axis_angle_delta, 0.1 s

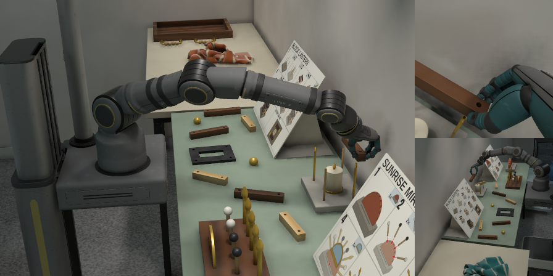R 680 -111 160, 2 35 -94, 100 1 3, 16, tips 13 23 104, 17 52 106, 3 53 105. Base. Camera 200 -1424 836, 6 91 -42, 100 -8 -3

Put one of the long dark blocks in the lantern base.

position: -0.6 1.0 -0.8; rotation: -0.99 0.01 -0.12 4.3; gripper: 0.2; thumb: 0.2 2.0 -0.7; index: 0.0 -1.5 -0.5; middle: 0.0 -0.7 -0.3
base: 0.0 0.0 0.0
